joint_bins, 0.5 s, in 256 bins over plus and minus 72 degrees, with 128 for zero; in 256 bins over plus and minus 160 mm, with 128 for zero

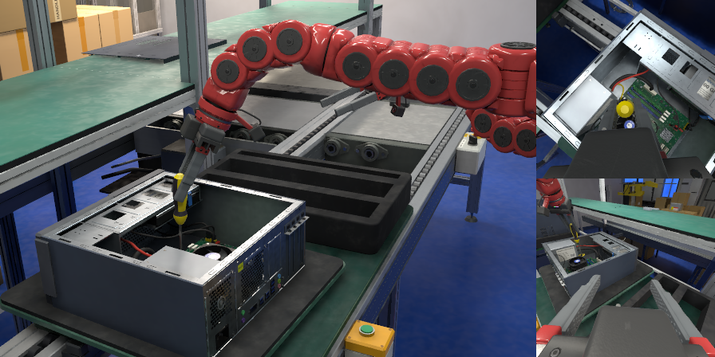R joints 31 11 -2 25 62 -30 -43, 704 -182 1126, 70 64 -32, 67 -74 -4, 80. L joints -12 30 10 3 -13 -26 34, 823 276 1079, 37 28 -89, 66 -75 4, 23. Torso joints 781. Camera 237 1121 1518, 40 -83 -38, -90 -43 -1

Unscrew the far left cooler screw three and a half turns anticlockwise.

127 128 130 128 130 129 128 255 154 125 122 134 170 124 34 0 130
